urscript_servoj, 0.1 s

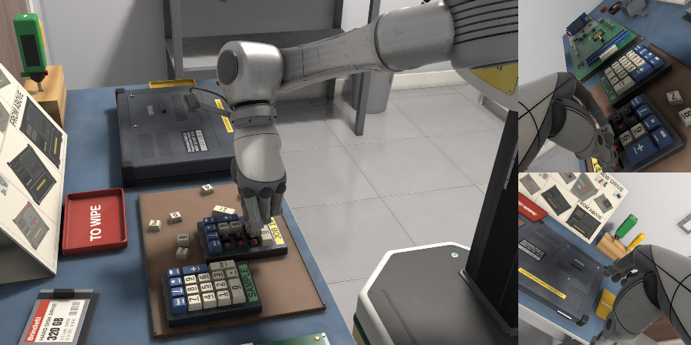R joints 92 71 -59 113 -101 87 -117, 562 -178 257, 0 0 -100, 100 0 0, 104, tips 9 -10 133, 25 112 135, 7 113 135, -11 113 131. L joints 95 52 -104 100 84 -96 154, 671 297 45, 0 0 -100, 0 -100 0, 3, tips 17 -37 122, 19 -64 124, 7 -49 68, -11 -46 60. Torso joints 610. Camera 827 956 569, -21 -82 -54, -97 23 2
servoj([1.6073, 1.2331, -1.0338, 1.9668, -1.7596, 1.5224, -2.0414]) # right
rq_move(0) # right
set_thumb([0.009, -0.010, 0.133]) # right
set_index([0.025, 0.112, 0.135]) # right
set_middle([0.007, 0.113, 0.135]) # right
set_ring([-0.011, 0.113, 0.131]) # right
servoj([1.6627, 0.9140, -1.8185, 1.7457, 1.4584, -1.6757, 2.6933]) # left
rq_move(247) # left
set_thumb([0.017, -0.037, 0.122]) # left
set_index([0.019, -0.064, 0.124]) # left
set_middle([0.007, -0.049, 0.068]) # left
set_ring([-0.011, -0.046, 0.060]) # left
set_torso([0.610])

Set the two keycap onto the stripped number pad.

servoj([1.6070, 1.2326, -1.0341, 1.9656, -1.7598, 1.5220, -2.0421]) # right
servoj([1.6560, 0.9087, -1.8196, 1.7366, 1.4560, -1.6727, 2.6934]) # left
rq_move(255) # left
set_thumb([0.017, -0.043, 0.120]) # left
set_index([0.020, -0.058, 0.121]) # left
set_middle([0.007, -0.048, 0.068]) # left
set_ring([-0.011, -0.046, 0.061]) # left
